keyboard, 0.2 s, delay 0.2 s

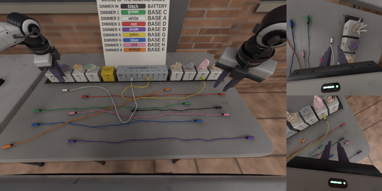R 324 344 312, 18 95 24, 81 0 -59, 26. L -428 405 431, -16 98 11, -30 -16 94, 26. Base. Head 0 53. Camera 510, 0 79 61, 100 0 0

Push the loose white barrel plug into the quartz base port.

R> f6 L> a1 f6
